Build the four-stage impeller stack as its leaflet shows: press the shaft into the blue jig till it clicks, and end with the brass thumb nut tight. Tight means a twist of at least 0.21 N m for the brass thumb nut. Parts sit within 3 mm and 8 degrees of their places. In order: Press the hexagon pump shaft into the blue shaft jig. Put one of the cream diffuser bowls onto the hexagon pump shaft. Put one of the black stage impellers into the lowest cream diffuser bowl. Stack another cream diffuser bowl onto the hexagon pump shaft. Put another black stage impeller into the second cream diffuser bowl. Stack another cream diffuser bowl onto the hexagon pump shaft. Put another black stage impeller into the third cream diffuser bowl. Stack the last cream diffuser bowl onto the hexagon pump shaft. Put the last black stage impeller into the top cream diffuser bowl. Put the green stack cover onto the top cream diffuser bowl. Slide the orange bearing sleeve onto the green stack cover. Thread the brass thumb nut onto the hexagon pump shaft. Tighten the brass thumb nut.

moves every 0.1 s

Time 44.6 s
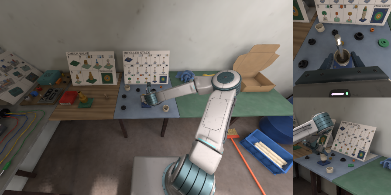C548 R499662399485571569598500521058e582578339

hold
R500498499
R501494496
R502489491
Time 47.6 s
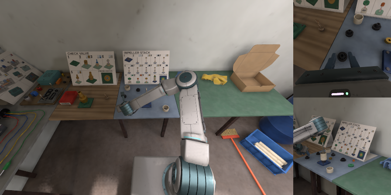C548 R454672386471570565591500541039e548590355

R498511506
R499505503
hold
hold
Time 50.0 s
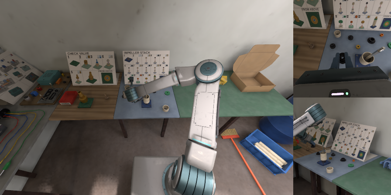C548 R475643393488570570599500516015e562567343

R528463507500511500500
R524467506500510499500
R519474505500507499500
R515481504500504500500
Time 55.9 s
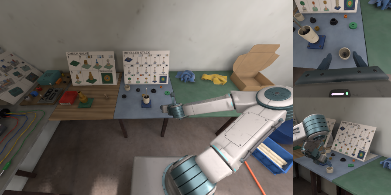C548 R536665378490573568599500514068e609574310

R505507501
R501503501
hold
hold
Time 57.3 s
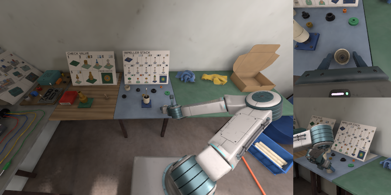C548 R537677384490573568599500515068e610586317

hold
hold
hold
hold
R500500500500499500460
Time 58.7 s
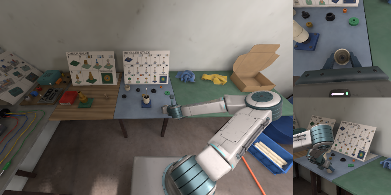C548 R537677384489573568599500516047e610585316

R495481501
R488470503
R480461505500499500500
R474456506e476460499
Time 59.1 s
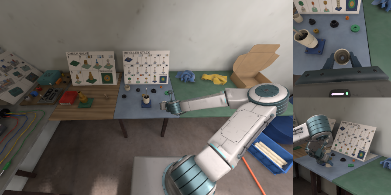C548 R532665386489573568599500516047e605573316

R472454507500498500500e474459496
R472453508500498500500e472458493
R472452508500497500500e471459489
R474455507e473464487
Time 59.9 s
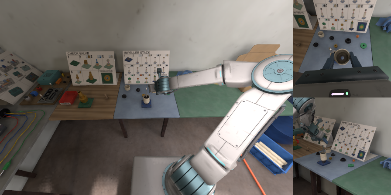C548 R513631391486573567598500521047e584545309

R494491502
R498496501500500500500
hold
hold
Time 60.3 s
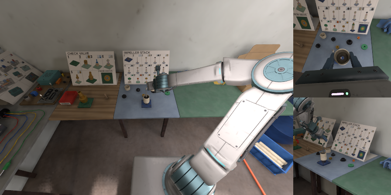C548 R511628392485573567598500521047e583544308

hold
hold
hold
R496500503
R491500506
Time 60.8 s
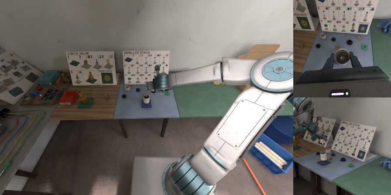C548 R510628393486573567598500521047e582544309

R484501511
R479501513
R479503513
R483504511
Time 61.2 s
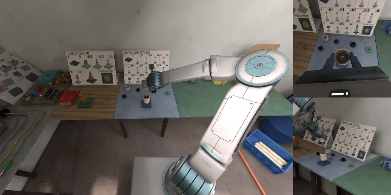C548 R502629398486573567598500521047e577546316

R489504507
R495504503e498506509
R498504501e501506506
R499505500
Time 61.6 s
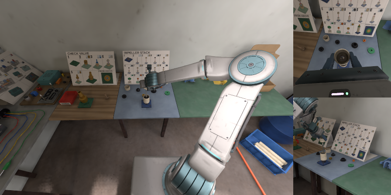C548 R499631399486573567598500521047e576548320

R500506500
R500507500
R500513500
R500520500
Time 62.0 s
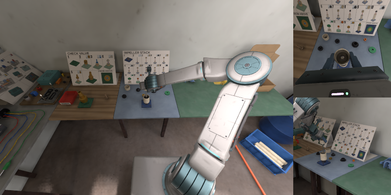C548 R499635399486573567598500521047e576551323

R500531500
R500538500e504528524
R500538500
R500531500
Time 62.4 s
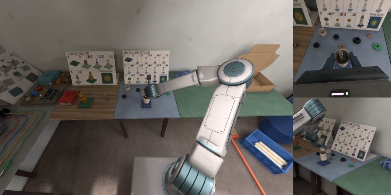C548 R499649399486573567598500521047e577561331

R500521499
R500513500
R501506500
hold
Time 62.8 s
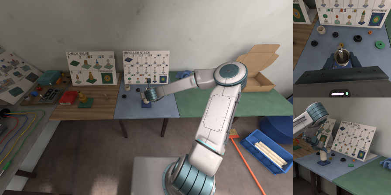C548 R499655399485573567598500521047e577565335

hold
hold
R501501500500500500515
R501501500500500500512
hold
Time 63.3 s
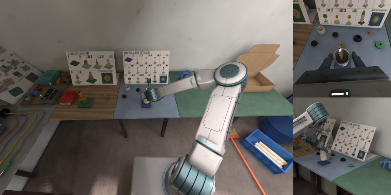C548 R500656399485573567598500521062e578566335

hold
R500499499
R501494496
R502489491
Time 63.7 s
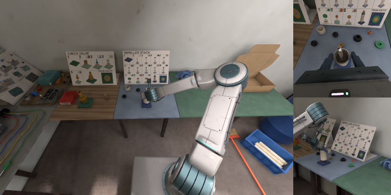C548 R500656399485573567598500521059e578565334

R503483482
R505480477
R505478479
R503476486e502478478
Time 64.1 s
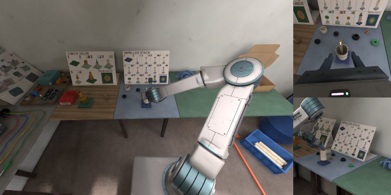C548 R501647391485572567598500521059e579556326

R500469499500498499500e499478477
R497464512500496499481e497479479
R493468528500492500500
R490477539501488501500
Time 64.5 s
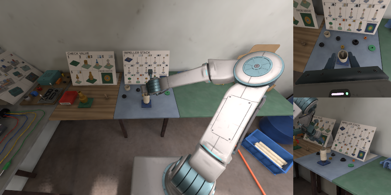C548 R500633395482573566596499527040e578548319

R488491547502484501500
R487502548502482501500e503526526
R486513546502482501500e505535532
R487520542502482501500e505541533
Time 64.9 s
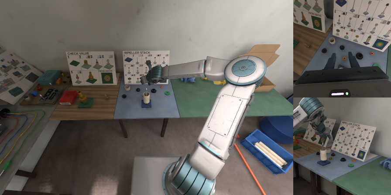C548 R495633414465571561587500550040e579558328

R488527538502482501500e506549533
R488532535502482502500e507560533
R488539532502482502500e508570531
R488542527502482501500e504576528
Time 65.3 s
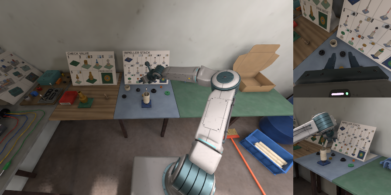C548 R490646430448569551571500571040e581582341

R490543519501485501500
R491541511501488501500
R493533506501492501500
R494525502501495501500
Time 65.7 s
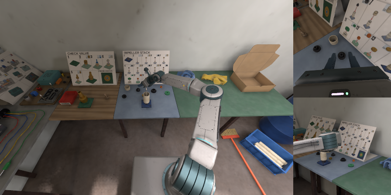C548 R486662435439567542557500582040e581606348

R496516501
R498509501500499500500
R499504500
hold
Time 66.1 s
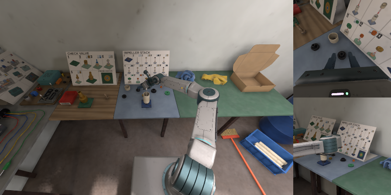C548 R485667436438567540554500584040e580611349

hold
hold
hold
R497504501500501500500
R493510503500502500500
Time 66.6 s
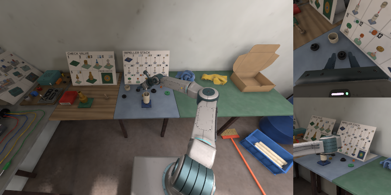C548 R484668436438567541555500583040e579610349

R489515505500503500500
R488518505500503500500
R491515504
R494510503
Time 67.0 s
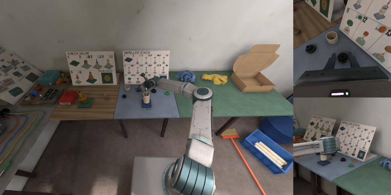C548 R480675438439567543558500582040e574612351

R498505502
hold
R500500500
hold
R500500500500500500460
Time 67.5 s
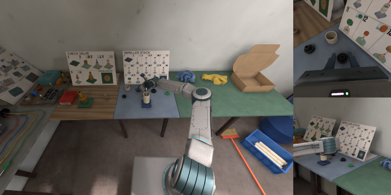C548 R479675439439567543558500582040e573613352

R500500500
hold
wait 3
R500499500
R500498500
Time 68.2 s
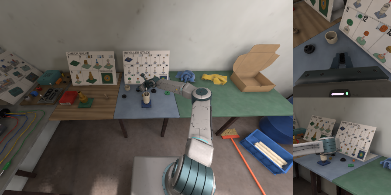C548 R479675439439567543558500582015e573613352

R500496500
R500489500
R501480500500501500500
R502467498500504500500
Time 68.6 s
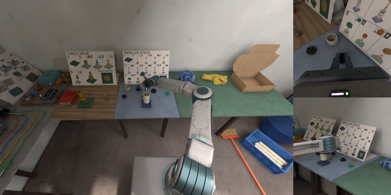C548 R479671439440567543558500581015e574610351

R502458495500509500500
R503456491500514500500
R504460486500517500500e490430485
R504465482500518500500e491441483
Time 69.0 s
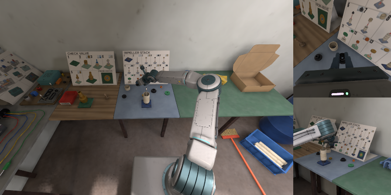C548 R481653435449567554572500569015e572585347

R504470479499519500500e494457484
R505474477499519500500e498469486
R505477476500519500500
R505479474500520501500
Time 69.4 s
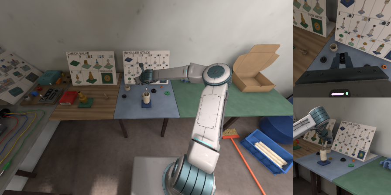C548 R483642426465567566588499547015e571570341

R504481472500520501500
R505482470500519500500
R506483469499519500500
R506483468499518500500
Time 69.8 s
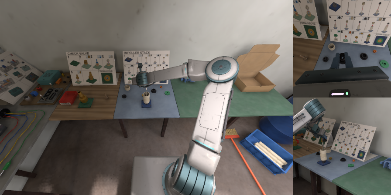C548 R485634413484566573598500521015e567560336

R506484468499516500500
R506485472499513500500e491482488
R506488478499510500500e495487490
R504492486
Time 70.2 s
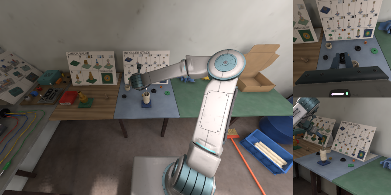C548 R488627402498567575600500502015e564552331

R502495491
R501497496
hold
hold
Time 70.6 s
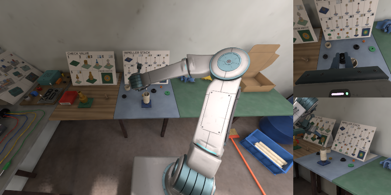C548 R488626399499567574600500501015e564550329

hold
hold
R508500500
R516501500
R523502499
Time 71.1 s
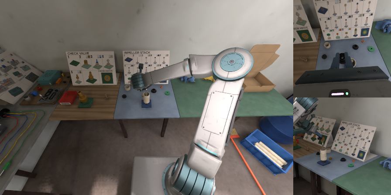C548 R491626399499567574600500501015e566550327

R525503499
R519504499500499500500
R511505500e510504498
R504506500e505505503
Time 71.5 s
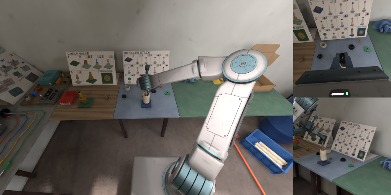C548 R499628399499567574600500502015e572550324

R502506500
R501506500
R500507500
R500509500
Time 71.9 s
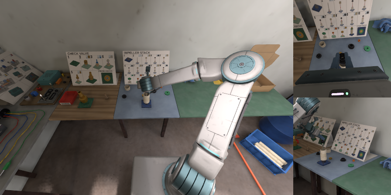C548 R500631399499567574600500502015e573551325

R500511500
R500512500
R499514500
R500520500
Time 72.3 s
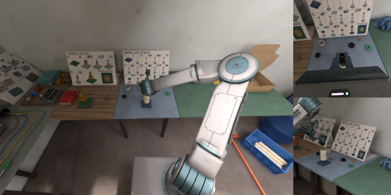C548 R500636399499567574600500502015e572554328

R500527500
R500530500e500522518
R500528500e500523517
R500521500e499516512
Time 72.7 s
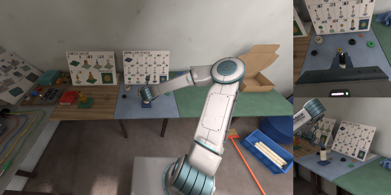C548 R500648399499567574600500502015e572562335

R500514500e498510507
R500506500
hold
hold
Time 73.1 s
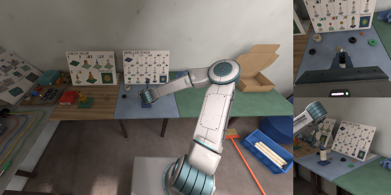C548 R500651399499567574600500502015e572565337

R500500500500500500515
hold
R500499499500500500493
R500494495
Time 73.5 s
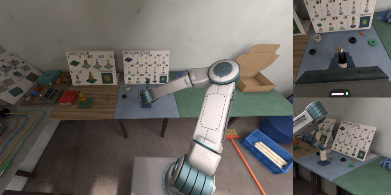C548 R500651399499567574600500501016e572564337

R500489490
R501483482
R500481476
R495484477
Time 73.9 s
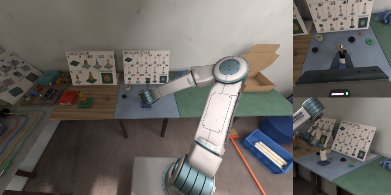C548 R499645392499567574600500502016e572558332

R488491484
R473499493e480503512
R461505502500499500500e470512523
R456511516500497500500e467520528
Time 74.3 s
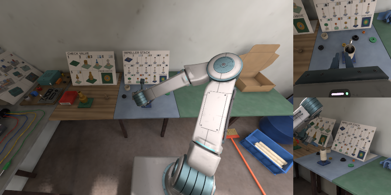C548 R489643388498567574600500502016e564558335

R458515528500496500540e469524527
R464517538500495500540e475528524
R470517544500495500540e480530522
R476518547500494500518
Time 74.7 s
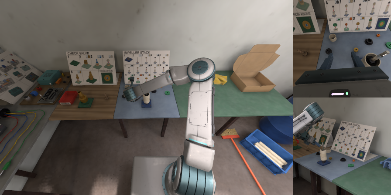C548 R474650403494567574600500508058e553569346

R478518549501494500500
R479519549501494500500
R480520548500495500500
R481520545500495501500
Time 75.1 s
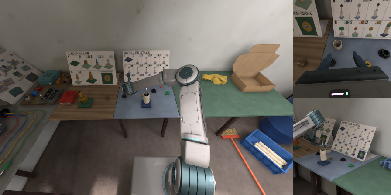C548 R465658423489567573599499516068e545581352

R482518540501496501500
R486517532501497500500
R490514523
R495510514
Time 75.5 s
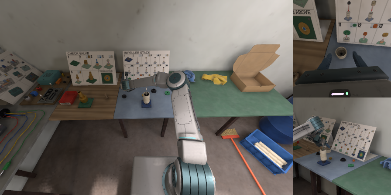C548 R459665436486567573598499520068e537591356

R498506508
R499503503
hold
R500500500
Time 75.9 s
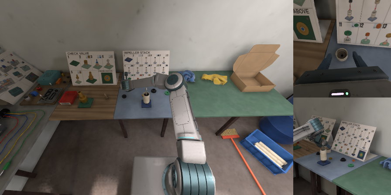C548 R457668439485567573598499520068e536593357

hold
hold
R499505503e501507501
R497511506500499501500
R496519509
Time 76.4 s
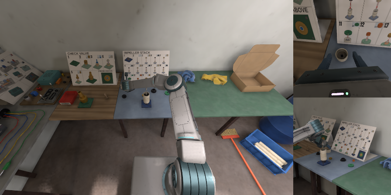C548 R457669440485567573598500521068e536596357

R496521511
R498518509
R499511507500500500500
R499505503
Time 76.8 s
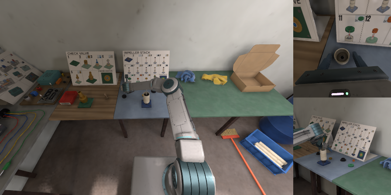C548 R456677444484567573598500521068e533602358

hold
hold
R501499500
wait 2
R500500500500500500460
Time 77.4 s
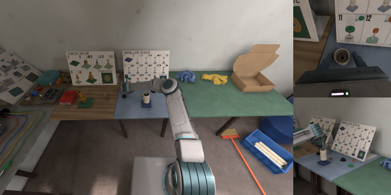C548 R456678445484567573598500521068e532602358

R500500500500500500460
R500500500500500500460
R500500500500500500490
R500499500500500500490
R500499500500500500490
hold
R500498500
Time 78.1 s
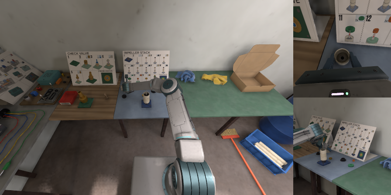C548 R456677445484567573598500521046e532602358

R501493499
R502486497
R506479489
R512474479
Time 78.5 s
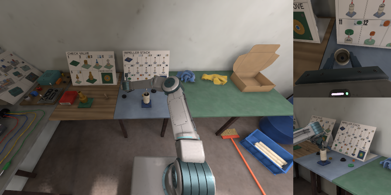C548 R456673444484567573598500521046e534598357

R517469470
R520468465499499500500e531466490
R520468463
R521468463
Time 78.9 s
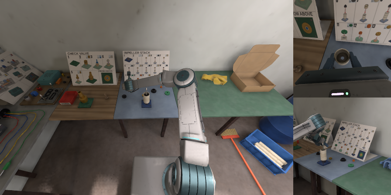C548 R464659429483567572598501522046e547583353

R520467463500499500500
R520466463
R520466463
R520466464e523465473
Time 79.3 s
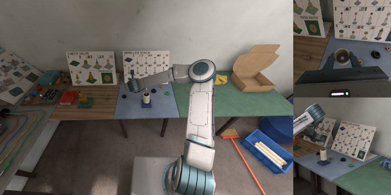C548 R472647415482566573597501523046e557567344

R519468466499499499500e522468472
R518471468
R515475473
R512481479500500500500
